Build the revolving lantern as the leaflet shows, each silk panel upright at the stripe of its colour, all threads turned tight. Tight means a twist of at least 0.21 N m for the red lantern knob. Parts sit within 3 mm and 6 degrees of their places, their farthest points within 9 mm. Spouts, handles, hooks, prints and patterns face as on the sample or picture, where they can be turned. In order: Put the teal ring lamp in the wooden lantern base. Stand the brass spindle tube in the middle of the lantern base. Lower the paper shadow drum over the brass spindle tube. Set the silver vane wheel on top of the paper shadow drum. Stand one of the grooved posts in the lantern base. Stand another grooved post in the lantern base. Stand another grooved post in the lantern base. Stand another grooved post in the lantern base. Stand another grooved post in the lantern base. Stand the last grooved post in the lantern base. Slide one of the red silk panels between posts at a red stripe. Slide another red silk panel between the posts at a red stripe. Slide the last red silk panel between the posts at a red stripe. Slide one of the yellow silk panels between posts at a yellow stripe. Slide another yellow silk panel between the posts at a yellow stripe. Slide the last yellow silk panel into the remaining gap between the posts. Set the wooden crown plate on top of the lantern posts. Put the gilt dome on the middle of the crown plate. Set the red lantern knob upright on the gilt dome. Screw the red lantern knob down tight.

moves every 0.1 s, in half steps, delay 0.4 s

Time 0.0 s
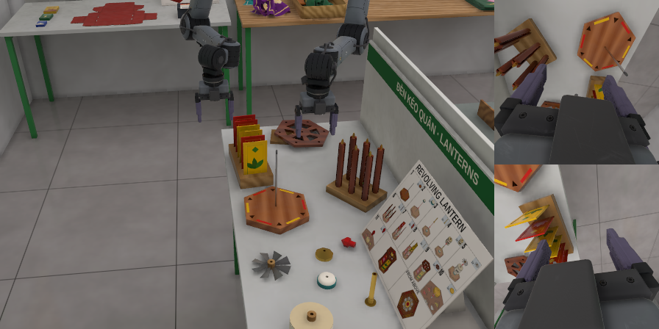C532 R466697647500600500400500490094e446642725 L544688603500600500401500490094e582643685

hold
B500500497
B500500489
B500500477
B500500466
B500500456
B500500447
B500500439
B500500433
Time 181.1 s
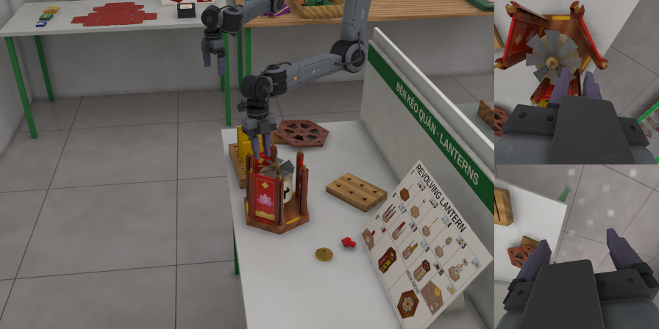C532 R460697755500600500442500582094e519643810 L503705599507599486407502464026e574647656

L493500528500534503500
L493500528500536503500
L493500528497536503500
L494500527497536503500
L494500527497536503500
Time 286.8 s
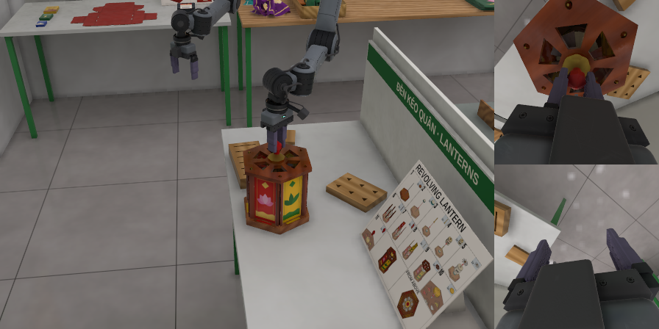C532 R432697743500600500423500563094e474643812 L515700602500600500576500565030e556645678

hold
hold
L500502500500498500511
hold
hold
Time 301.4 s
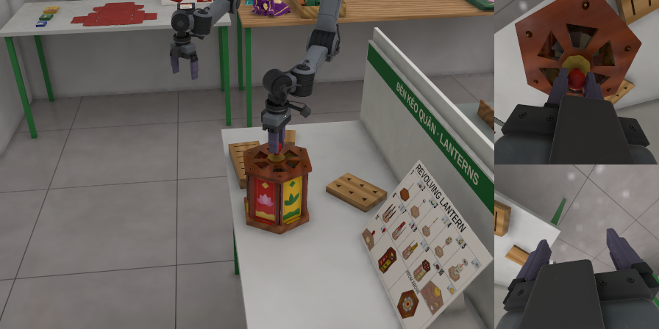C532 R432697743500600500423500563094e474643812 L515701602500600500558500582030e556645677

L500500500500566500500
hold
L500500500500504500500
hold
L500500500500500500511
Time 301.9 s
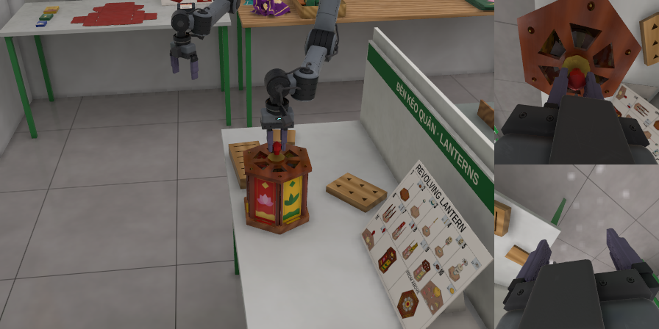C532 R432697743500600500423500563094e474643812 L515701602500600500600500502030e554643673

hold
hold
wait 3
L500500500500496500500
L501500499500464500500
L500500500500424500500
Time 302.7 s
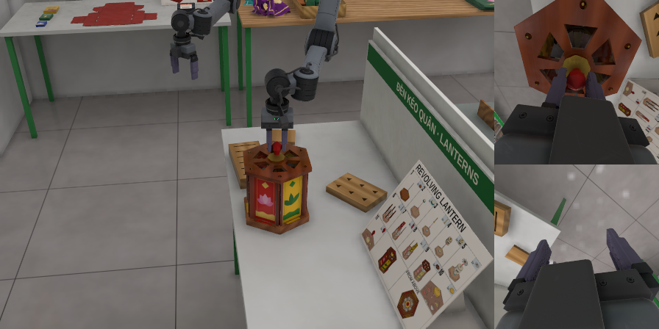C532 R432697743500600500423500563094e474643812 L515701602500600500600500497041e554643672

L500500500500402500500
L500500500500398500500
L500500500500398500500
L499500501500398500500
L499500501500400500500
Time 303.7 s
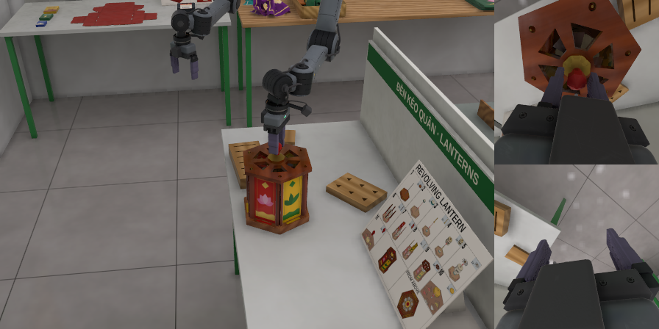C532 R431697743500600500423500563094e474643812 L515701602500600501532500595041e557646679

L501498499500398500500
L500500500499398499500
L500502500499400499500
L500500500500400500500
L500500500500398500500
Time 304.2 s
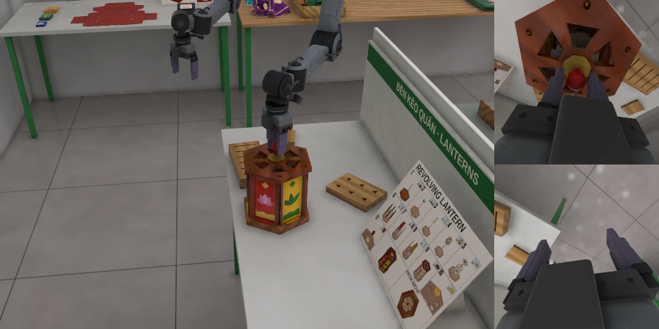C532 R432697743500600500423500563094e474643812 L515701602500600501439500580041e559647681

L500500500500398500500
L500500500500398500500
L500500500500398500500
L500500500500400500500
L500500500500400500500
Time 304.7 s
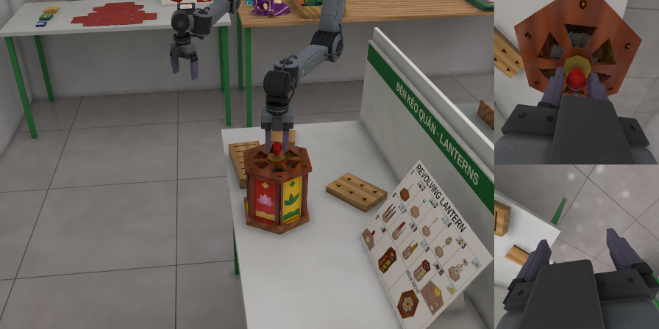C532 R432697743500600500423500563094e474643812 L515701602500600500400500494041e560647680

L500500500500398500500
L500500500500398500500
L500500500501398499500
L500500500501398499494
L499498499499400499500
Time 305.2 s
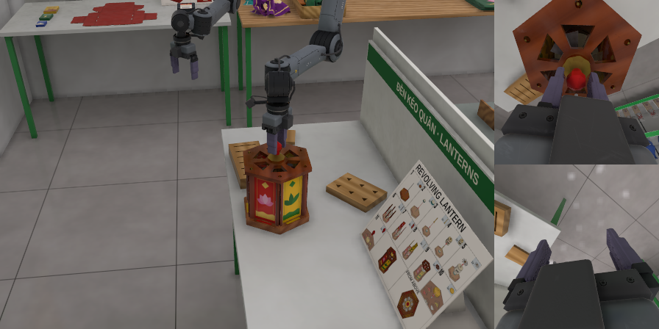C532 R432697743500600500423500563094e474643812 L515701602499600500449500414041e559646677

L500500500499402499500e492494488
L500500500500434500500
L501500501500474500500
L500500500500496500494
hold
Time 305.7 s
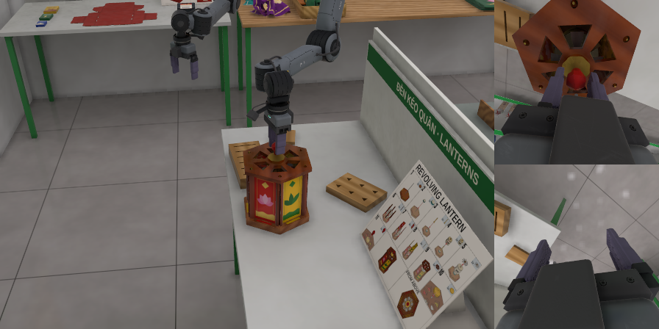C532 R432697743500600500423500563094e474643812 L515701602500600500544500410041e556644672

L500500500500500500494
L500500500500504500500
L500500500500536500494
L500500500500576500500
L500500500500598500500
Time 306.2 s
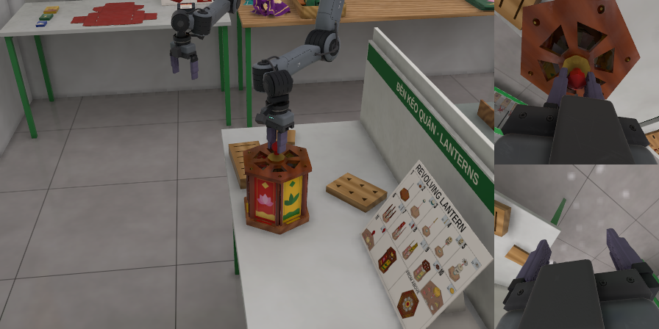C532 R432697743500600500423500563094e474643812 L515701602500600500569500427030e555643671

L500500500500604500500
L500500500500602500500
L500500500500602500500
L500500500500602500500
L500500500500602500500
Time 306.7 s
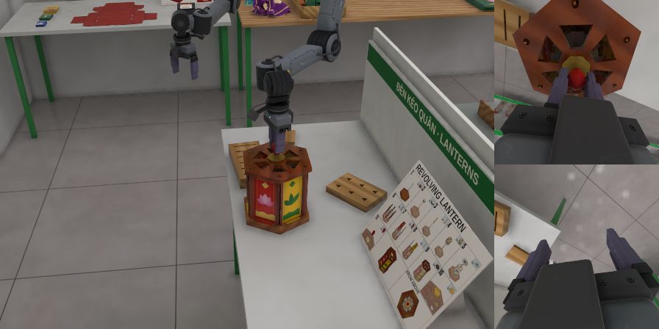C532 R432697743500600500423500563094e474643812 L515701602500600500527500404030e557645674

L500502500500602500500
L500502500500602500500
L500502500500600500500
L500502500500600500500
L500502500500602500500
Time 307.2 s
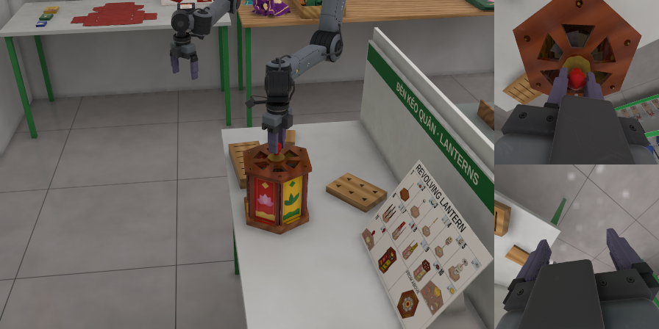C532 R432697743500600500423500563094e474643812 L515701602500600500434500424030e560646678

L500502500500602500500
L500502500500602500500
L500502500500602500500
L500502500500602500500
L500502500500602500500
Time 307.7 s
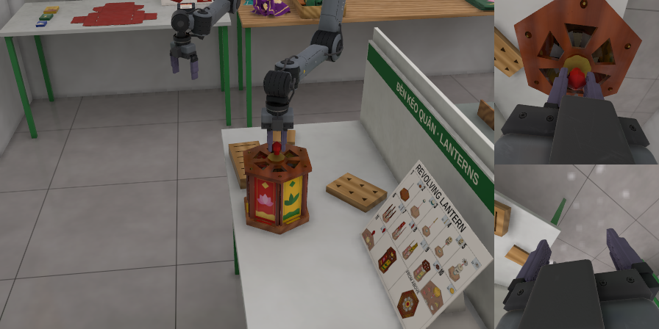C532 R432697743500600500423500563094e474643812 L515701602500600500401500512030e560647681

L500502500500602500500
L500502500500602500500
L500502500500600500500
L500502500500600500500
L500502500500602500500
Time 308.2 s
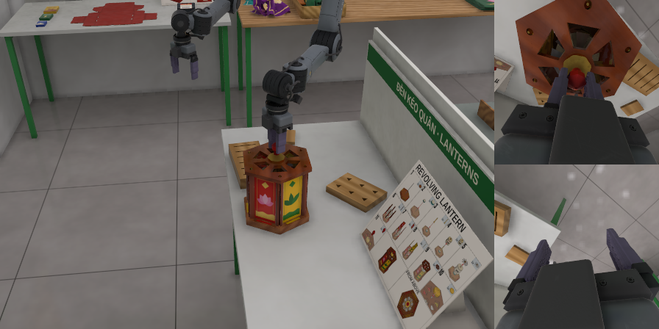C532 R432697743500600500423500563094e474643811 L515701602500600500455500589030e559647681

L500502500500602500500
L500502500500602500500
L500502500500602500500
L500502500500602500500
L500502500500598500500e495494483
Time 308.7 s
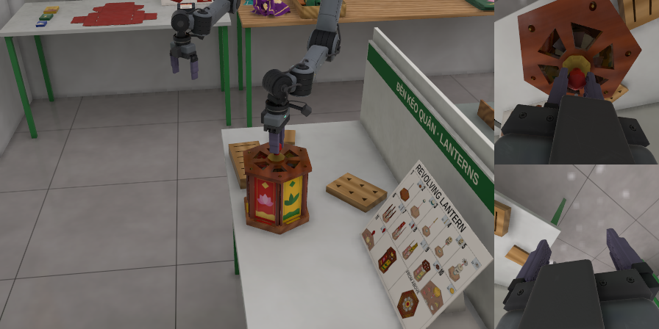C532 R432697743500600500423500563094e474643811 L515701602500600500549500587030e556645678

L500502500500566500500
L500502500500526500500
hold
hold
L500502500500498500511
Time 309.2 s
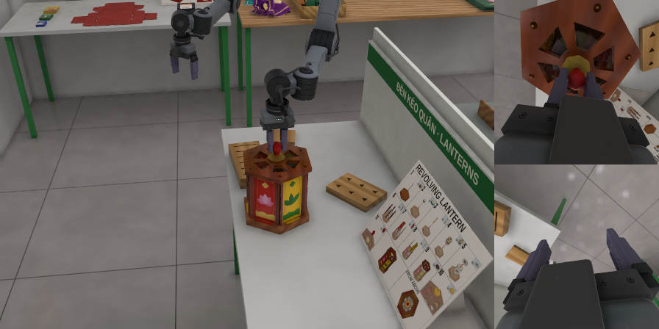C532 R432697743500600500423500563094e474643812 L515701602500600500598500517030e554644673

hold
hold
hold
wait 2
L500498497500482500500
L500498500500442500500
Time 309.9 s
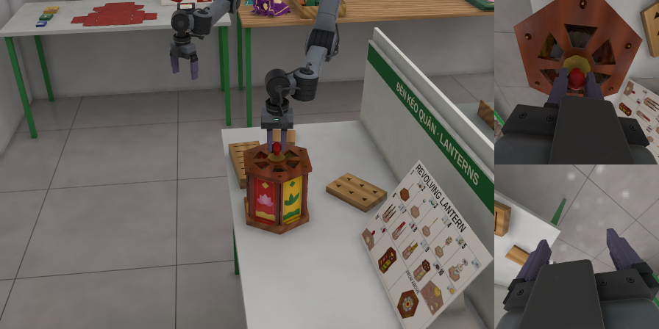C532 R432697743500600500423500563094e474643812 L515701602500600500600500496030e554643672

L500500500500410500500
L501502501500400500500
L500500500500398500500
L500500500500398500500
L499500501500398500500
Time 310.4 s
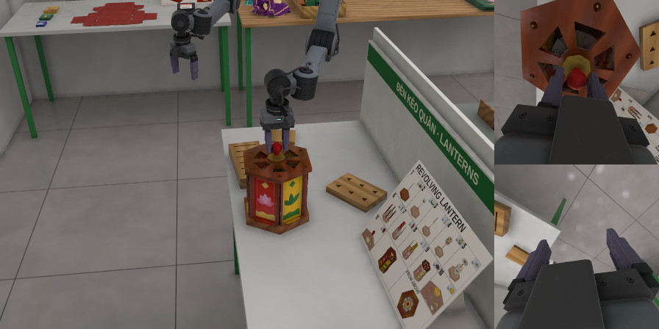C532 R432697743500600500423500563094e474643812 L515701602500600500597500526041e554644673

L500500500500398500500
L500500500499400499500
L499500499499400499500
L500500500500398500500
L500500500500398500500
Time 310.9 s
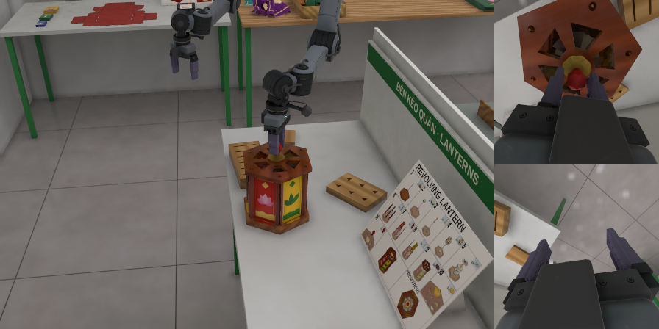C532 R432697743500600500423500563094e474643812 L515701602500600501532500595041e557646678

L500500500500398500500
L501500499499400499500
L500500500499400499500
L500500500500398500500
L500500500500398500500
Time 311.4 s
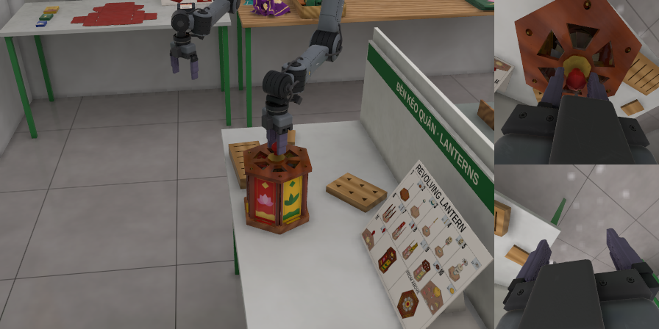C532 R432697743500600500423500563094e474643812 L515701602500600501439500579041e559647681

L500500500500398500500
L500500500500398500500
L500500500500398500500
L500500500499400499500
L500500500499400499500
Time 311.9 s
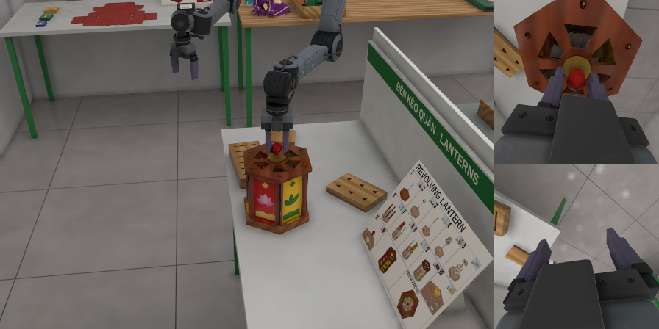C532 R432697743500600500423500563094e474643812 L515701602500600500400500494041e560647680

L500500500500398500500
L500500500500398500500
L500500500500398500500
L500500500500400500500
L500500500500400500494
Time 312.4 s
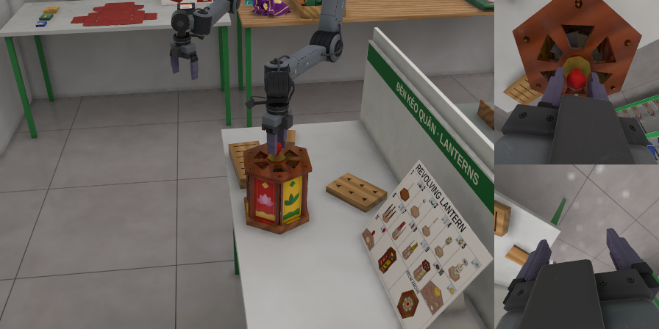C532 R432697743500600500423500563094e474643812 L515701602500600500450500414041e559646677

L499500499500398500500
L500500500500414500500e493496490
L500500500500456500500
L501500501501488499494
hold
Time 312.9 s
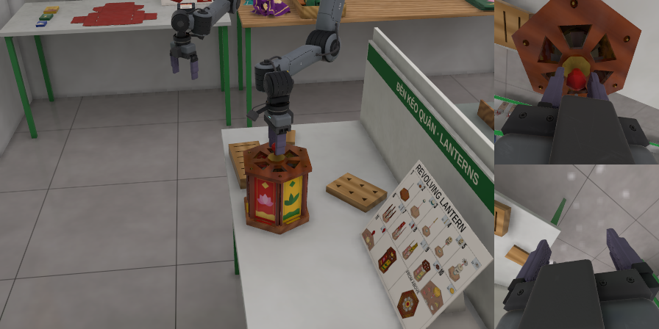C532 R432697743500600500423500563094e474643812 L515701602500600500544500410041e556644673

L499498499500502500494
hold
L499498499500516500494
L499498499499556501500
L499500499499590501500
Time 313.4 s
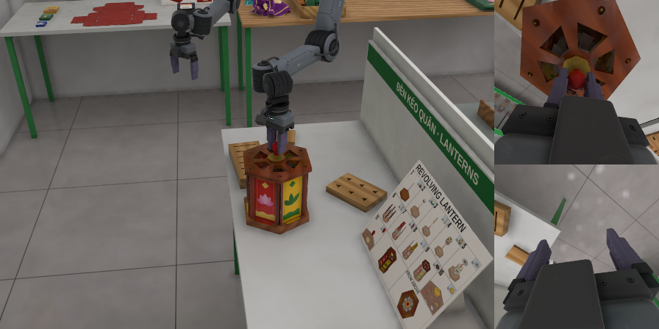C532 R432697743500600500423500563094e474643812 L515701602500600500569500428030e555643671

L499500499500600500500
L499500499500602500500
L500500500500602500500
L500500500500600500500
L500500500500600500500
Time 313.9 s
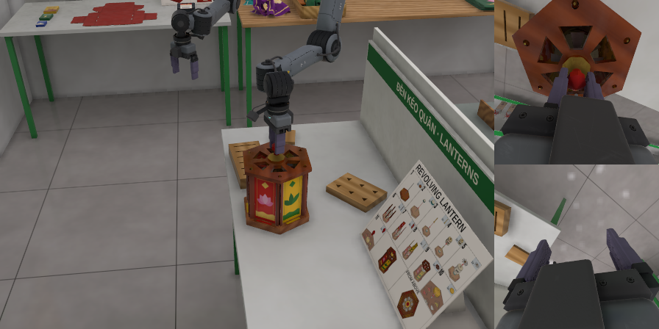C532 R432697743500600500423500563094e474643812 L515701602500600500527500404030e557644673

L500500500500600500500
L500500500500600500500
L500500500500602500500
L500500500500602500500
L500500500500600500500
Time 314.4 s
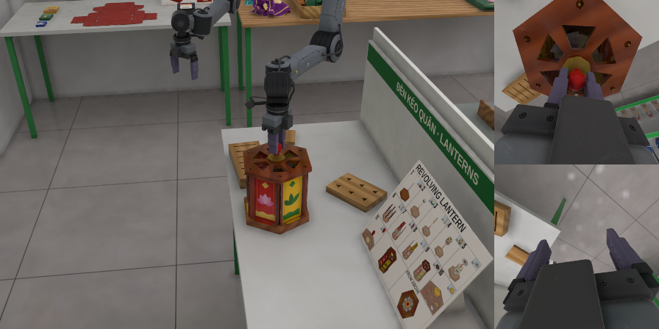C532 R432697743500600500423500563094e474643812 L515701602500600500436500424030e560646678

L500500500500600500500
L500500500500602500500
L500500500500602500500
L500500500500600500500
L500500500500600500500
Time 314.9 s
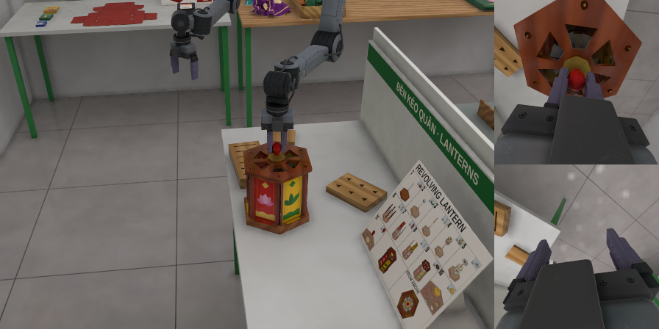C532 R432697743500600500423500563094e474643812 L515701602500600500401500510030e560647680

L500500500500600500500
L500500500500602500500
L500500500500602500500
L501500499500602500500
L501500499500602500500
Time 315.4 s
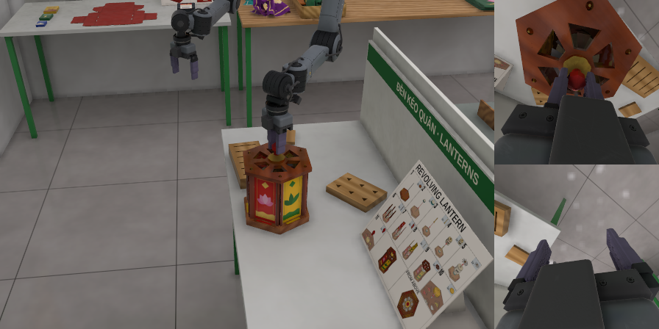C532 R432697743500600500423500563094e474643812 L515701602500600500453500588030e559647681

L501500499500602500500
L501500499499588499500
L501500499499548499500
L500500500500516500500
hold
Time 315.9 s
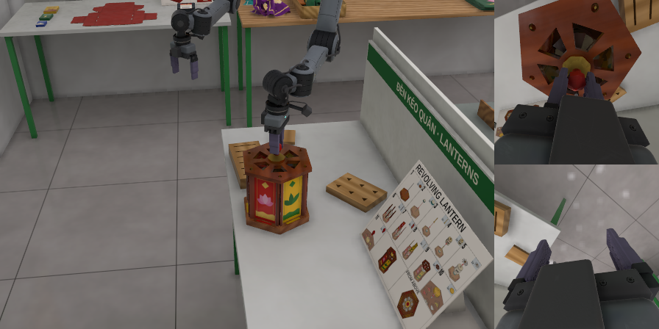C532 R431697743500600500423500563094e474643812 L515701602500600500545500589030e557646678

hold
L500500500500528500500
L500500500500554500500
L500500500500564500500
L500500500500564500500
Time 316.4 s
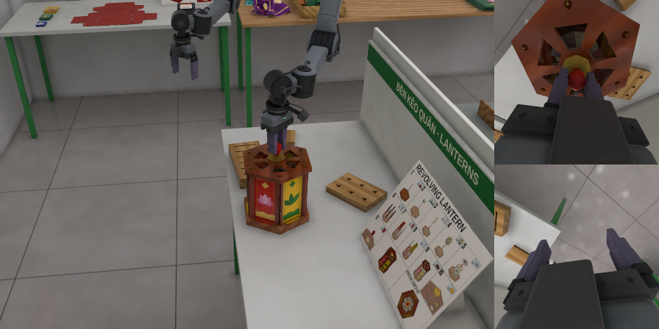C532 R432697743500600500423500563094e474643812 L515701602500600500570500572030e556645676

L500500500500564500500
L500500500500560500500
L500500500500536500500
L500500500500514500500
hold
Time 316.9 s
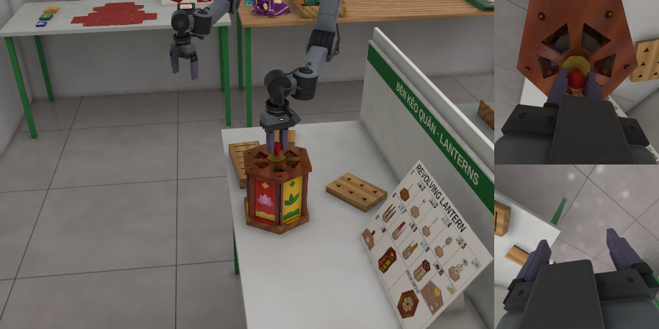C532 R431697743500600500423500563094e474643812 L515701602500600500595500531030e555644674

hold
L500500500500502500520
hold
hold
hold
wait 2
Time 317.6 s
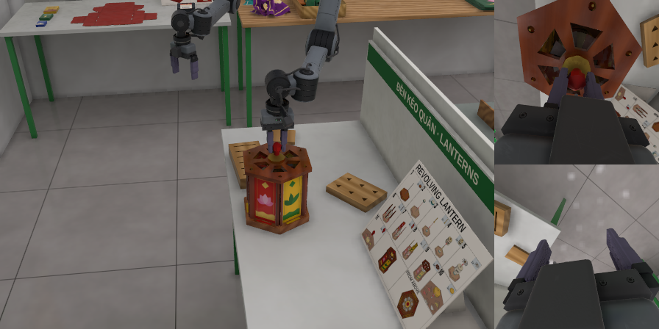C532 R432697743500600500423500563094e474643812 L515701602500600500599500510030e554644672

L499486499
L499464499e468498521
L500452503500496500520e459498535
L506454513500484500500e459498538
L512464519500474500500
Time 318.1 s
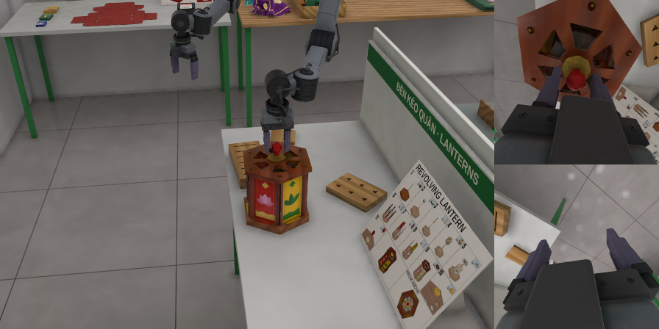C532 R432697743500600500423500563094e474643812 L515701602500600500600500509050e554644672

L515478522501470499500
L514488525501466499500e504510537
L513490523500464500500e515514538
L513492523499466499500e518512535
L512490522500466500500e515508532
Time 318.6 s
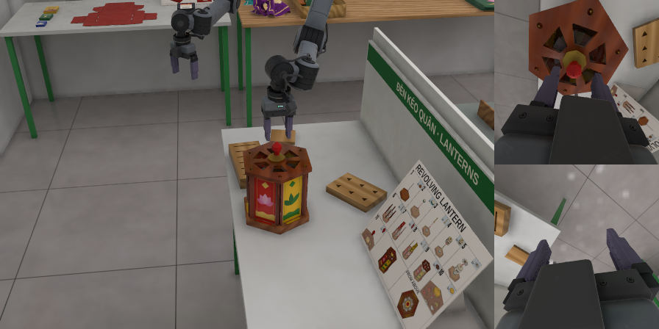C532 R431697743500600500423500563094e474643812 L516690604499600500598501520061e544643680

L513490523500466500500e514506530
L514492525500466500500e517508531
L513492523500466500500e518508529
L513492523500466500500e517506528
L513490523500466500500e520506525
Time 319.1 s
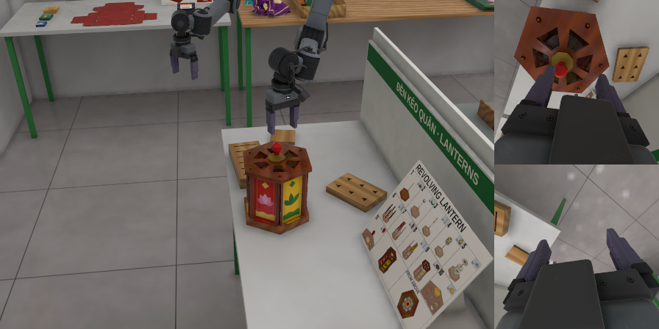C532 R431697743500600500423500563094e474643812 L520687611500600500586500551070e547646690

L513490523500466500500e523506525
L513492523500466500500
L513492523500466500500
L513492523501466499500
L515490522501466499500e523502520
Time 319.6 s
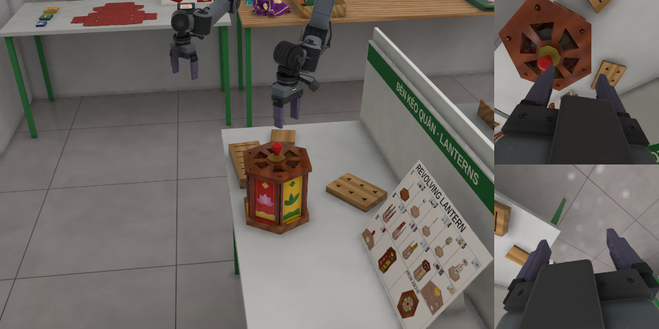C532 R431697743500600500423500563094e474643812 L523685617500600500565500576070e552648698

L512492519500472500500e526504517
L509494516500480500500e518502514
L504496510500486500500
hold
hold
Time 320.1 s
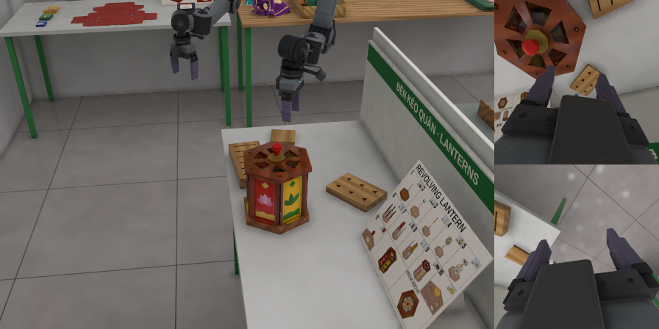C532 R431697743500600500423500563094e474643812 L527682624500600500536500593070e557648705

hold
hold
hold
hold
hold
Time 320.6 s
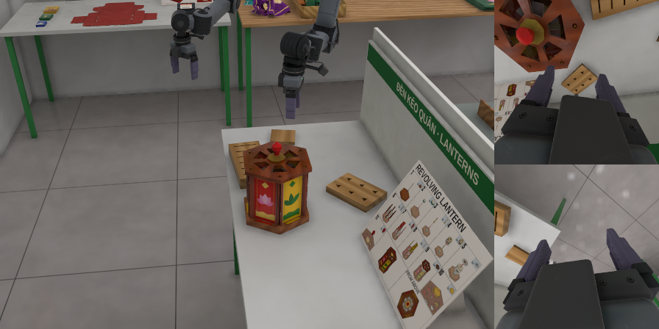C532 R432697743500600500423500563094e474643812 L529681626500600500525500597070e560649707

hold
hold
hold
hold
hold
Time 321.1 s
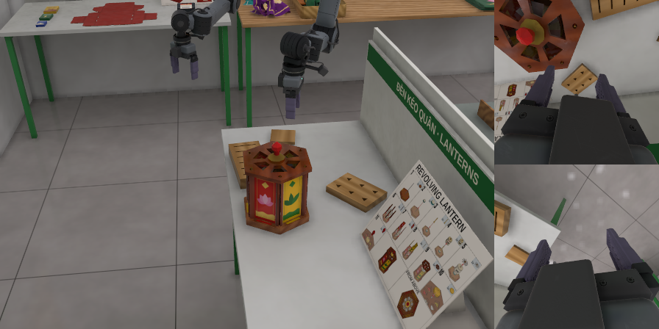C532 R432697743500600500423500563094e474643812 L529681626500600500525500597070e560649707

hold
hold
hold
hold
hold
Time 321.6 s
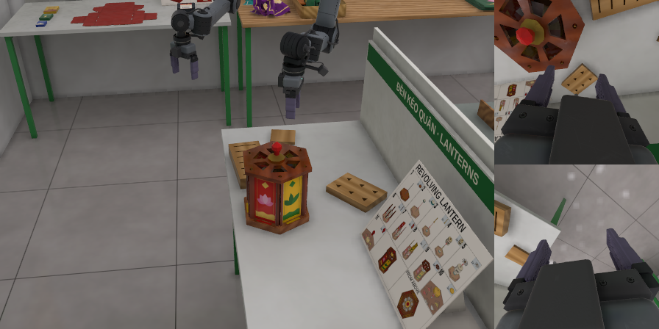C532 R432697743500600500423500563094e474643812 L529681626500600500525500597070e560649707

done
